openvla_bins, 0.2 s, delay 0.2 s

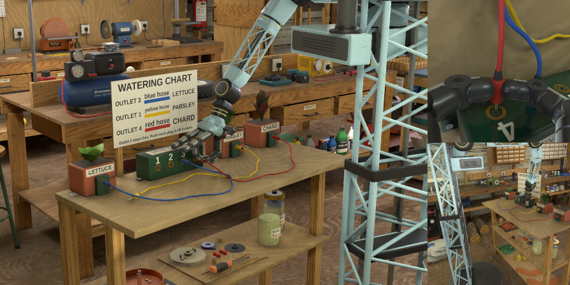R -46 69 2344, -34 94 -7, -64 -29 -71, 6, tips 0 -17 157, 30 126 155, 0 12 159, -30 126 156. Base. Camera 735, 0 -96 -27

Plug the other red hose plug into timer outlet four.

125 127 131 128 128 128 0 128 128 128 128 128 128 128 128 128 128 128 128 128 128 128
